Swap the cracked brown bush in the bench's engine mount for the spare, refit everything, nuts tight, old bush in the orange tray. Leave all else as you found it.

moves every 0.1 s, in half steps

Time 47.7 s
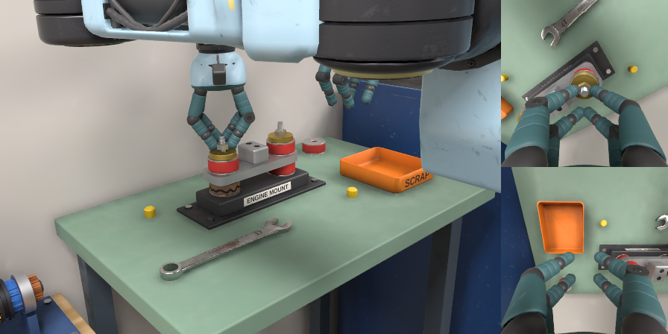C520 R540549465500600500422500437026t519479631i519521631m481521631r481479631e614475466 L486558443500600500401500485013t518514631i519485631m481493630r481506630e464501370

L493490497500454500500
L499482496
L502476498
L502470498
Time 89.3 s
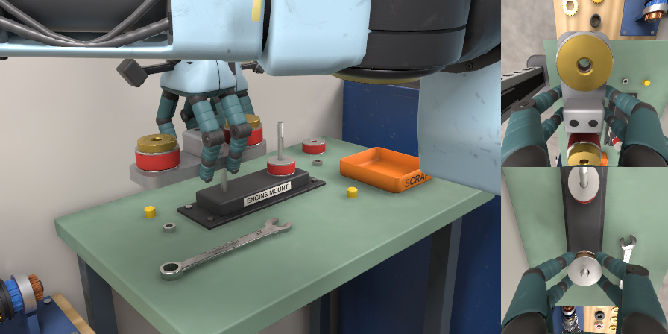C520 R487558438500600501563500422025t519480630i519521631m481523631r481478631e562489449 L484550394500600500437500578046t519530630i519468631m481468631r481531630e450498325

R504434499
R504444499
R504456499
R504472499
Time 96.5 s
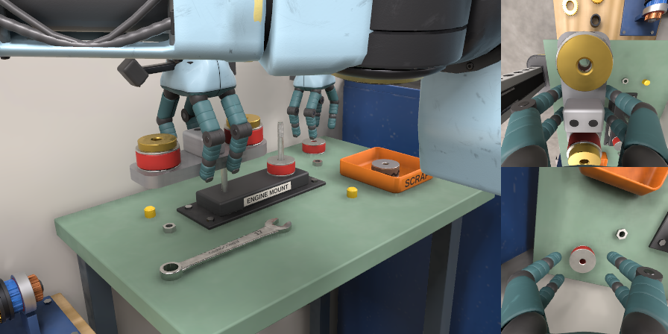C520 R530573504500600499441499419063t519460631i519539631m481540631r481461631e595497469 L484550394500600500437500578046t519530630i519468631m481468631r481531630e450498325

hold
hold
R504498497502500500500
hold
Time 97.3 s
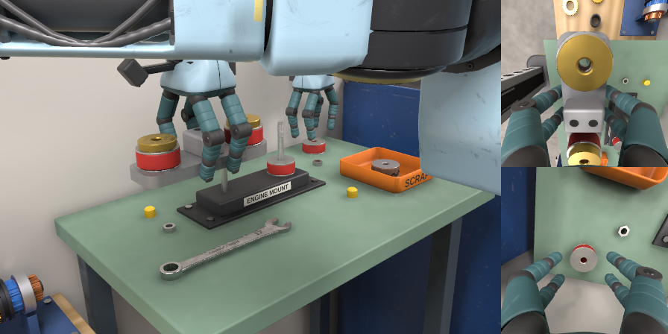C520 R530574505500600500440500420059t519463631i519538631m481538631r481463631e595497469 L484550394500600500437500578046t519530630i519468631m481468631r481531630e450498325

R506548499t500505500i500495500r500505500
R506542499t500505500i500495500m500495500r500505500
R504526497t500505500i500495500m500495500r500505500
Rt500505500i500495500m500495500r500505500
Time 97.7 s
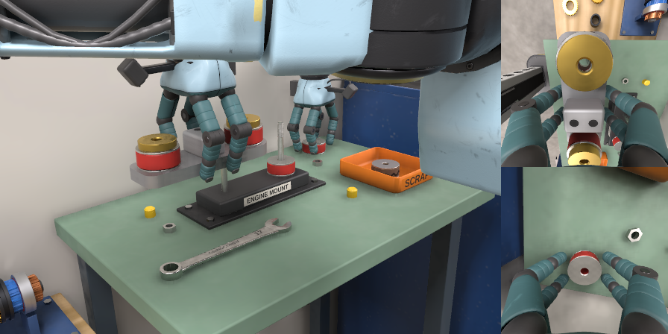C520 R530581505500600500440500420047t519469631i519532631m481533631r481468631e594501469 L484550394500600500437500578046t519530630i519468631m481468631r481531630e450498325

Rt500505500i500495500m500495500r500505500
Rt500505500i500495500m500494500r500505500
Rt500505500i500495500m500494500r500505500
Rt500505500i500495500m500494500r500505500
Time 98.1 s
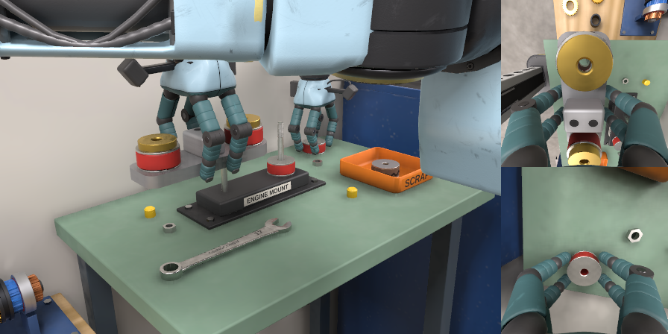C520 R530582505500600500440500420036t519474631i519527631m481527632r481473631e594501469 L484550394500600500437500578046t519530630i519468631m481468631r481531630e450498325

Rt500505500i500495500m500494500r500505500
Rt500505500i500495500m500494500r500505500
Rt500505500i500495500m500499500r500501500
Rt500504499i500493498m500492498r500508498
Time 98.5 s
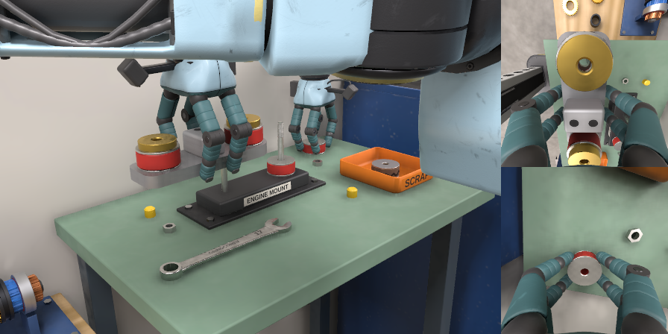C520 R530581505500600500440500420029t519478632i519524632m481524632r481475632e594501469 L484550394500600500437500578046t519530630i519468631m481468631r481531630e450498325

Rt500508497i500486496m500485495r500515496
Rt500508497i500486495m500483494r500515495
Rm500485495
hold
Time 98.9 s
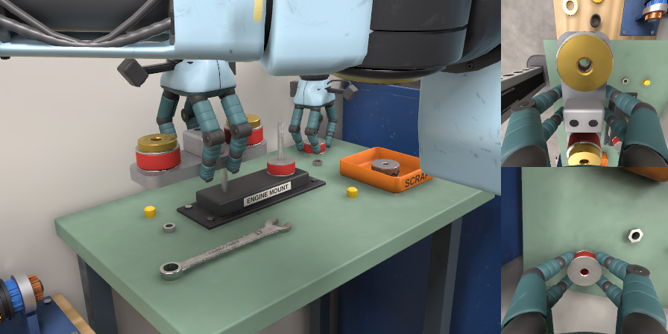C520 R530582505500600500440500420027t519479631i519522631m481522631r481477631e594501469 L484550394500600500437500578046t519530630i519468631m481468631r481531630e450498325

R502490498
R502482498
R504472497
R504464497
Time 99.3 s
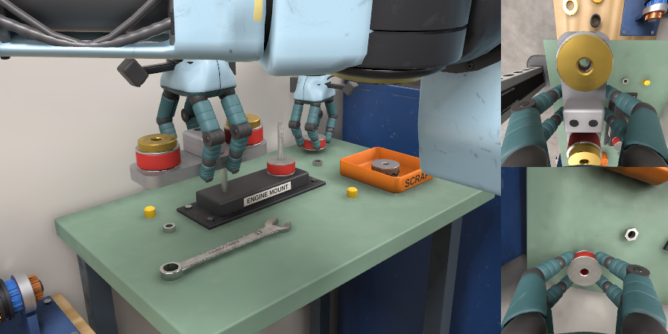C520 R530579505500600500440500420027t519479631i519522631m481522631r481477631e594500469 L484550394500600500437500578046t519530630i519468631m481468631r481531630e450498325

R504456499t499508497i500487496m500485495r500514496
R502454500t499510497i500485495m500483494r500516495
R502466498t499511496i500483494m500481493r500518494
Ri500482493m500480493r500519493
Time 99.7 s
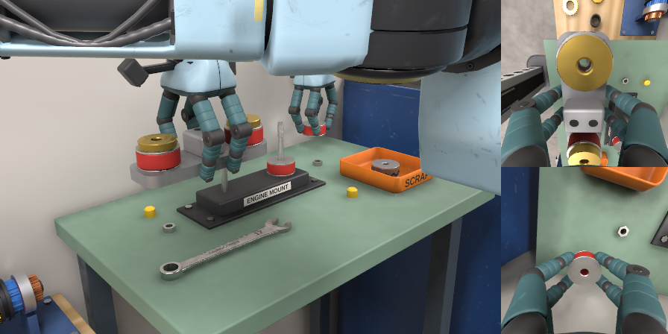C520 R530572505500600500440500420026t519479630i519522631m481522631r481478631e596497469 L484550394500600500437500578046t519530630i519468631m481468631r481531630e450498325

R504494497
hold
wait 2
R494474487500494500500
R486450472500484500500
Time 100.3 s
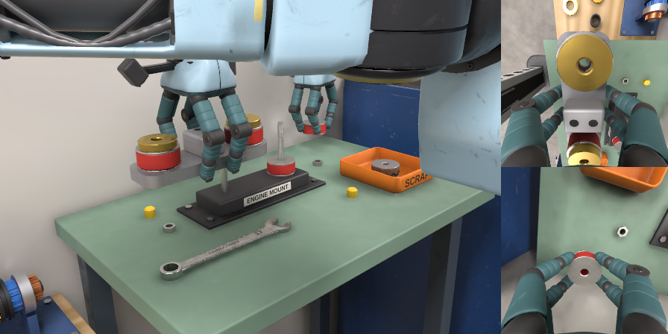C520 R530571504500600500441500419026t519479630i519522631m481522631r481478631e596496469 L484550394500600500437500578046t519530630i519468631m481468631r481531630e450498325

R470432448500470500500
R457428425500460500500 Lt499462485i500557460
R447426413500452500500
R444426407500450500500e467464485
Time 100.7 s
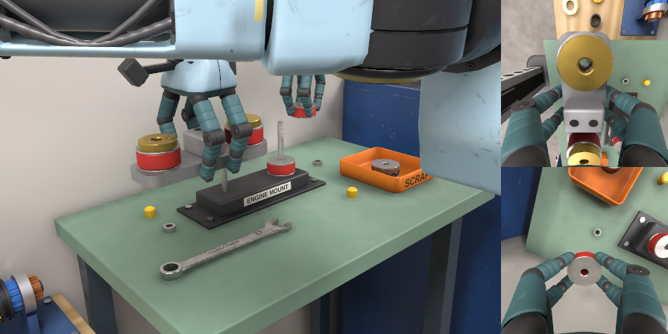C520 R523558493500600501460501408026t519479630i519521631m481522631r481478631e594490468 L484550394500600500437500578047t518531630i519468631m481468631r481531631e450498325

R441436403498446500500e459464480
R439446400498444500500e452470477
R436464396500442500500e446486476
R436480392500440500500e440498474
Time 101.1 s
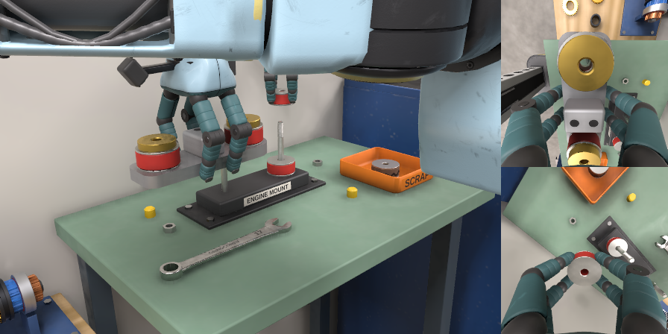C520 R511548476500600500494500400026t519479630i519521631m481522631r481478631e587484464 L484550394500600500437500578047t518531630i519468631m481468631r481531631e450498325

R433492388500438500500e435502469
R433496390498438500500
R436498394498442500500
R441498401498446502500
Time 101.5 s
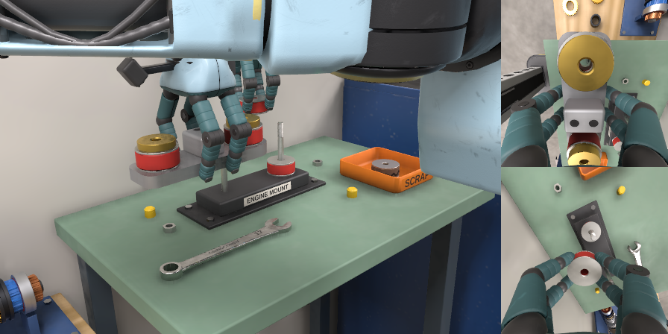C520 R498547456501600500532500405026t519479630i519521631m481522631r481478631e574484458 L484550394500600500437500578047t518531630i519468631m481468631r481531631e450498325

R449500412498450502500
R456500423500456502500
R467500438500466502500
R475500451500474502500
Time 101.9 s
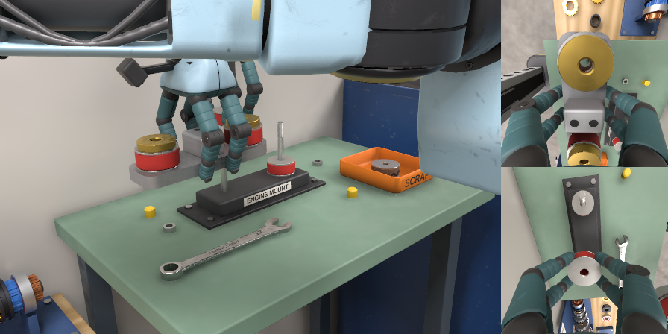C520 R489548442501600501557500418026t519479630i519521631m481522631r481478631e565486451 L484550394500600500437500578047t518531630i519468631m481468631r481531631e450498325

R486500472
R496500488500492500500
hold
hold
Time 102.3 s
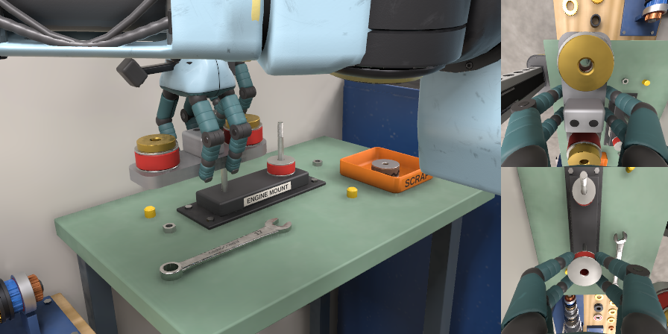C520 R487548438501600500563500422026t519479630i519521631m481522631r481478631e563487449 L484550394500600500437500578047t518531630i519468631m481468631r481531631e450498325

hold
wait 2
R506496499
hold
hold
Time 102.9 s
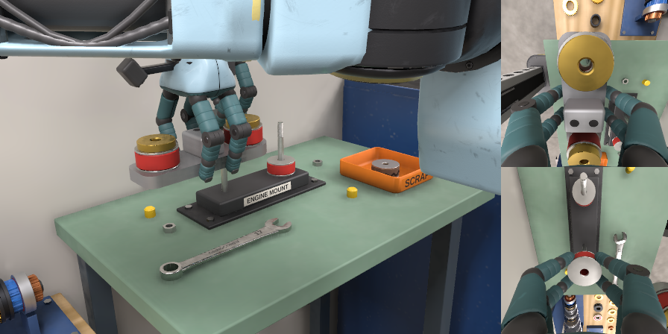C520 R487548438500600500563500422026t519479630i519521631m481522631r481478631e563486449 L484550394500600500437500578047t518531630i519468631m481468631r481531631e450498325

hold
R504506499
R504516499
R504524499
R504524499
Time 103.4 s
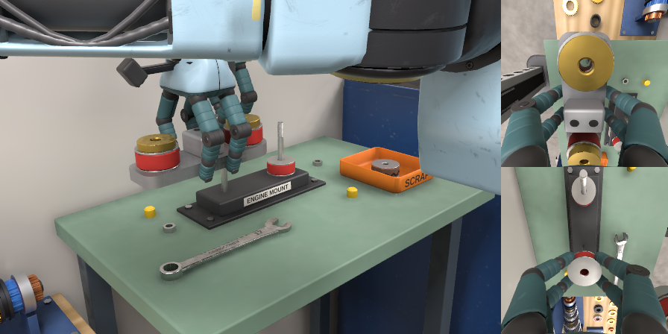C520 R487551438501600500563500422026t519479630i519521631m481522631r481478631e563488450 L484550394500600500437500578047t518531630i519468631m481468631r481531631e450498325

R504524499
R504526499
R504534499
R504544499
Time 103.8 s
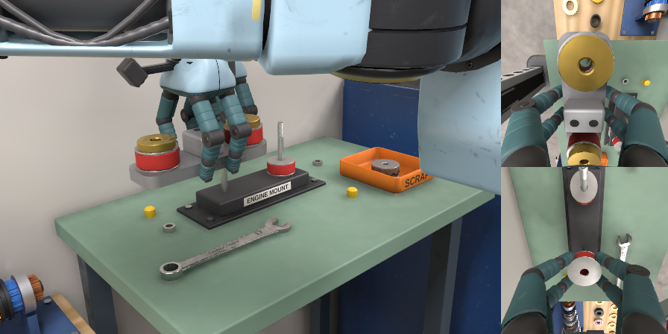C520 R487555438501600500563500422026t519479630i519521631m481522631r481478631e562490450 L484550394500600500437500578047t518531630i519468631m481468631r481531631e450498325

R504558499
R504564499
R504564499
R504554499
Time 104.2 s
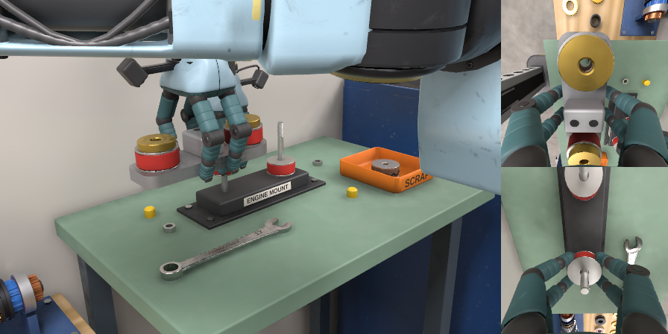C520 R487567438501600500563500422026t519479630i519521630m481522631r481478631e561496450 L484550394500600500437500578047t518531630i519468631m481468631r481531631e450498325

R504542499500500502500
R504530499
R504518497
hold
